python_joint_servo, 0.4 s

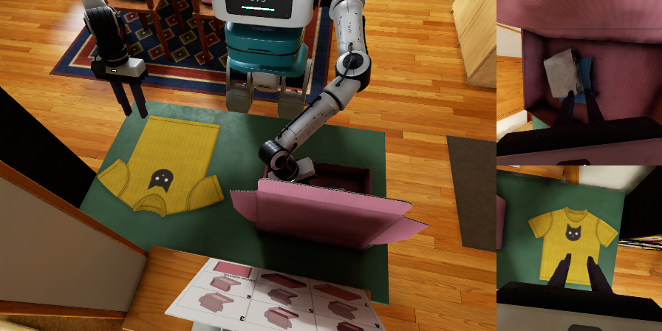R joints 130 52 -123 100 -75 78 41, 507 -300 251, 21 0 -98, 0 -100 0, 40. L joints 85 13 -105 52 76 -95 60, 579 253 50, -6 47 -88, 32 -83 -46, 25. Torso joints 327. Base. Camera 968 180 903, -46 -15 -87, -22 97 -5
right.servo_j([2.273, 0.916, -2.150, 1.742, -1.307, 1.357, 0.710])
right.gripper.move(0.040)
left.servo_j([1.476, 0.235, -1.825, 0.906, 1.326, -1.657, 1.039])
left.gripper.move(0.025)
torso.move(0.327)
base.move(0.000, 0.000, 0.000)

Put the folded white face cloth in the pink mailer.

left.servo_j([1.517, 0.349, -1.733, 0.993, 1.387, -1.630, 1.013])
left.gripper.move(0.042)
